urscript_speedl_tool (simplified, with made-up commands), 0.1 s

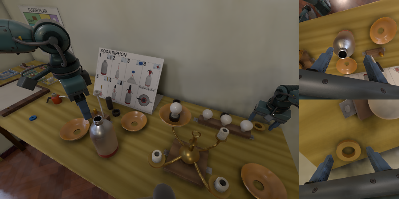R 536 500 428, 10 99 14, -81 -1 59, 76. L -208 285 306, 0 100 0, -62 0 79, 70. Base. Camera 529, 0 63 77, 100 0 0

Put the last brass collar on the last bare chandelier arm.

right: speedl(in_tool([0.006, -0.005, 0.044, 0.00, 0.02, -0.01]), a=5)
right: rq_move(130)
left: speedl(in_tool([0.000, 0.000, 0.000, 0.00, 0.00, 0.00]), a=5)
left: rq_move(92)
set_base([0.000, 0.000, 0.00])
